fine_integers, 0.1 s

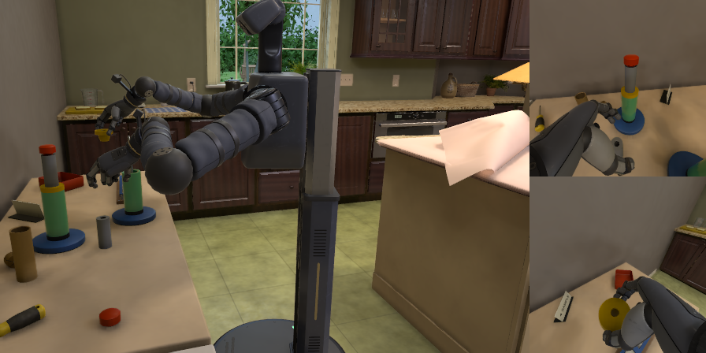R 638 -241 281, 37 37 -85, 72 -70 1, 55, tips 15 10 125, 23 80 125, 6 80 125, -10 42 56, -22 42 51. L 508 123 200, 27 -48 -84, -87 -49 0, 70, tips 15 -4 125, 24 -89 125, 7 -90 126, -10 -40 66, -21 -39 59. Base. Camera 109 1299 546, -4 -96 -27, -100 3 2
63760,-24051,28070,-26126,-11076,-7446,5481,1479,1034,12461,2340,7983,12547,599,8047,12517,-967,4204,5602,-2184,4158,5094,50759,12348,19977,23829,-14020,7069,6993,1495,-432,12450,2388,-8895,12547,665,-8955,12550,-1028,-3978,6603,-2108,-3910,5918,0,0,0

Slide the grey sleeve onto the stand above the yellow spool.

60463,-20224,30953,-25610,-11738,-7206,4004,1642,3281,12171,2241,6857,12427,590,6790,12233,-982,4151,5633,-2152,4159,5090,50139,15818,17763,24422,-13244,7242,7052,1508,-441,12453,2383,-8994,12541,660,-8996,12547,-1035,-3982,6602,-2071,-3905,5921,-1,0,2
